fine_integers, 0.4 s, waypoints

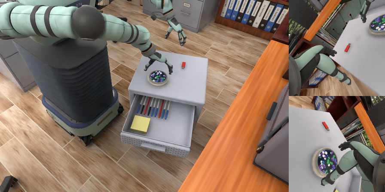R 507 169 629, 0 -9 -100, 83 56 -5, 81, tips 13 -19 99, 18 98 99, 4 98 101. L 459 383 664, 0 0 -100, -100 0 0, 81, tips 13 10 103, 18 -89 104, 3 -90 105. Camera 879 -423 1260, -39 52 -76, 79 61 0
50698,16876,62856,14501,27420,-1257,8060,1276,-1893,9904,1774,9753,9902,353,9808,10079,45898,38334,66438,22189,-22164,-18,8060,1268,1032,10331,1784,-8902,10427,346,-8951,10525

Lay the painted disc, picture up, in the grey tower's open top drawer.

50654,16774,58910,14509,27427,-1267,8060,1271,-1921,9891,1769,9759,9858,345,9825,10075,45945,38351,66341,22181,-22156,-29,8060,1268,1032,10331,1784,-8902,10427,346,-8951,10525
